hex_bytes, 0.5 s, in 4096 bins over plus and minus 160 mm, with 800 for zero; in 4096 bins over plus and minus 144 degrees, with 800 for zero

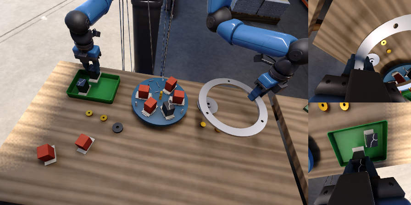R -240 553 531, 0 100 -1, -99 0 14, 35. L 457 497 380, 0 100 0, -93 0 -38, 29. Base. Camera 673, 7 83 55, 100 -8 0

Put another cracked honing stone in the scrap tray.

7F9807A78801803800BAB800800800800800800CF9800800800
